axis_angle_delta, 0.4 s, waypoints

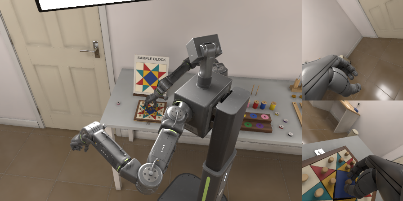R 437 -73 37, 0 0 -100, 71 71 0, 16, tips 13 24 104, 19 52 105, 6 53 105, -8 35 50, -18 34 46. L 360 520 247, 1 0 -100, -98 -21 -1, 17, tips 13 -25 104, 20 -54 105, 5 -54 105, -8 -33 56, -18 -33 50. Base. Camera -379 920 1200, 48 -59 -65, -78 -63 -1

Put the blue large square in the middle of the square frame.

right position: 1.3 -1.6 6.0; rotation: 0.01 -0.02 -1.00 0.1; gripper: 1.6; thumb: 0.0 0.0 0.1; index: 0.0 0.2 0.0; middle: 0.0 0.1 0.0; ring: -0.1 0.0 0.4; little: 0.0 -0.1 0.3
left position: 0.0 0.0 0.0; thumb: 0.0 0.1 0.0; index: 0.0 -0.1 0.0; middle: 0.0 0.1 0.0; ring: 0.0 -0.1 -0.1; little: 0.0 -0.1 -0.1
base: 0.0 0.0 0.0
